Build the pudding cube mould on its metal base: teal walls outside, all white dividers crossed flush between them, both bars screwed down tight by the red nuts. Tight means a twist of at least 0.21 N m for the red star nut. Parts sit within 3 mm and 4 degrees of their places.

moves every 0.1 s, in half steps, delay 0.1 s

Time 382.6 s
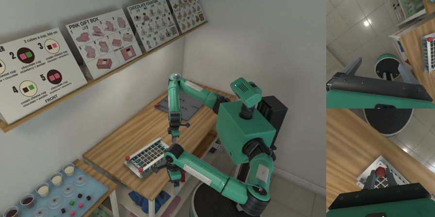C536 R527800566500600500528501404030e530729657 L521754442500600501475500597110e600713395

R502500501498478499500
hold
R503498500
hold
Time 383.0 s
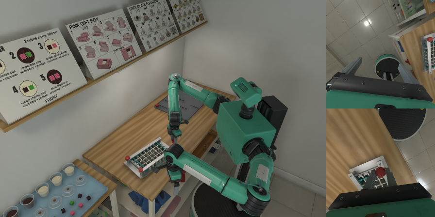C536 R527800566500600500553500415030e530729657 L521754442500600501475500597110e600713395

hold
hold
R503500502
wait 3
R502498501500454500500e498496496
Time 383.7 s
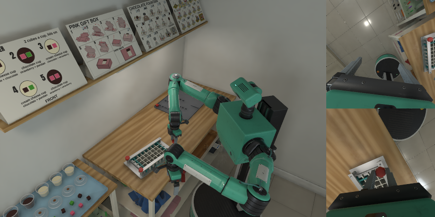C536 R527800566500600500553500415030e530729657 L521754442500600501475500597110e600713395

R502498501499410502500
R502498501499396502500
R502498501498396499500e498504499
R502498501498392499500
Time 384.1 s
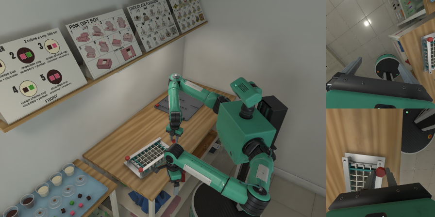C536 R527800566499600500593501463030e530730658 L521754442500600501475500597110e600713395

R503498500497392500500e500500497
R503500500499394502500
R500498500500394500500
R502498501498392499500e498504496
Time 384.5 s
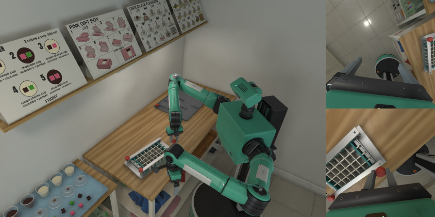C536 R527800566499600500591501542030e530730658 L521754442500600501475500597110e600713395

R502498501498394499500
R502498501499394502500e500498500
R502500501499394502500
R503498500498394499500
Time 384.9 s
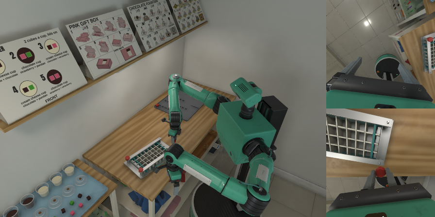C536 R527800566499600500531500595030e530730658 L521754442500600501475500597110e600713395

R503498500498402499500e498502499
R502498501500440500500
R502498501500478500500
hold
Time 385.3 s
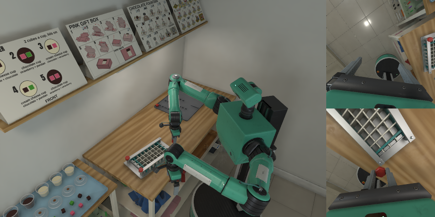C536 R527800566500600500474500597030e530731658 L521754442500600501475500597110e600713395

hold
hold
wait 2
R500516500500500503500
R497532500
